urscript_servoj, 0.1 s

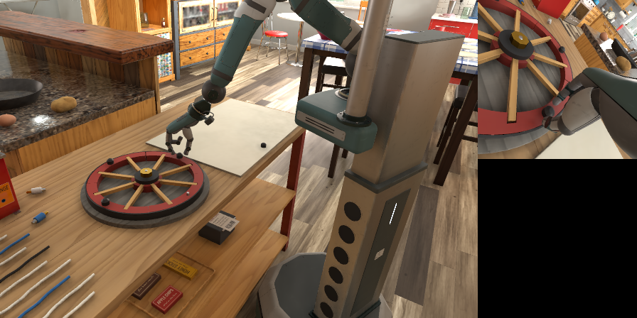R joints -55 47 109 -13 0, 372 467 60, -1 -1 -100, 58 82 -1, 15, tips 16 26 124, 15 68 126, 6 44 74. Torso joints 715. Base. Camera -560 927 617, 69 -53 -49, -58 -81 5
servoj([-0.9546, 0.8287, 1.9067, -0.2305, 0.0014])
rq_move(215)
set_thumb([0.016, 0.026, 0.124])
set_index([0.015, 0.068, 0.126])
set_middle([0.006, 0.044, 0.074])
set_torso([0.715])
set_base([0.000, 0.000, 0.0000])

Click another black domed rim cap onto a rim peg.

servoj([-0.9557, 0.8044, 1.9202, -0.2268, 0.0046])
rq_move(237)
set_thumb([0.016, 0.031, 0.124])
set_index([0.015, 0.062, 0.126])
set_base([0.000, 0.000, -0.0002])
